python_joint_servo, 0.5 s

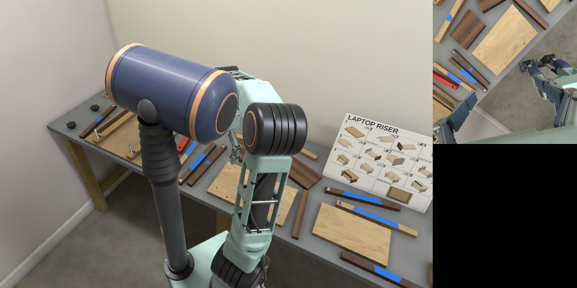R joints -21 11 49 104 -9 69 73, 207 380 303, 0 0 -100, 0 -100 0, 138. Torso joints 402. Base. Camera -171 -219 991, 37 63 -68, 87 -49 2
arm.servo_j([-0.372, 0.189, 0.860, 1.815, -0.153, 1.207, 1.278])
arm.gripper.move(0.138)
torso.move(0.402)
base.move(0.000, 0.000, 0.000)

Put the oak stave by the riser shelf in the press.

arm.servo_j([-0.280, 0.177, 0.845, 1.865, -0.145, 1.163, 1.035])
arm.gripper.move(0.091)
